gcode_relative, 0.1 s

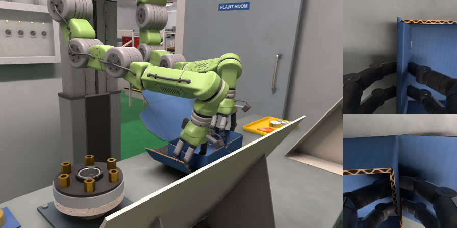R 555 -110 900, -25 1 -97, 0 -100 -1, 0, tips 18 -9 143, 18 4 142, -18 7 143, -18 -5 143. L 545 116 929, 1 -1 -100, 2 -100 1, 8, tips 18 15 145, 18 -9 143, -18 -9 143, -18 15 145. Base. Camera 999 -721 1269, -62 74 -27, 76 65 5

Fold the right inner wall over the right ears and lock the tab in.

T2 G91 G1 X0.0 Y0.0 Z0.4 A-3.0 B0.0 C0.0 S0.0
